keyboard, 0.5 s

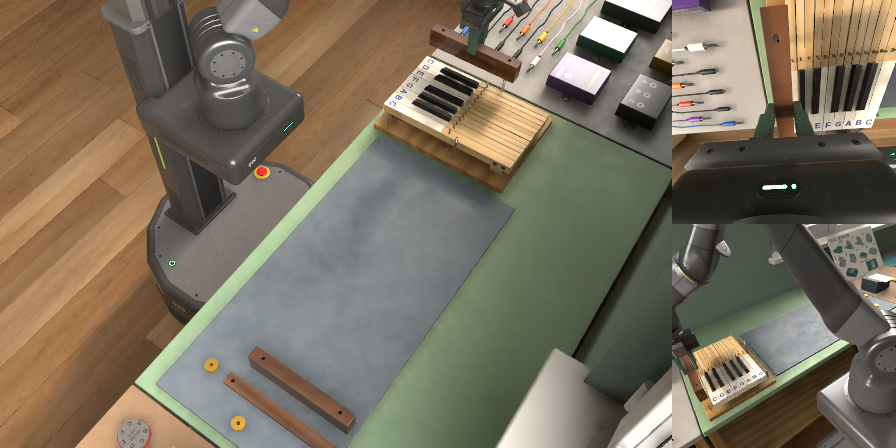R 305 1114 1237, 0 100 0, -58 0 -81, 26. Base. Camera 1258, -1 83 56, 100 1 0

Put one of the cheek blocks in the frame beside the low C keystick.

> a1 f7 s1 x26
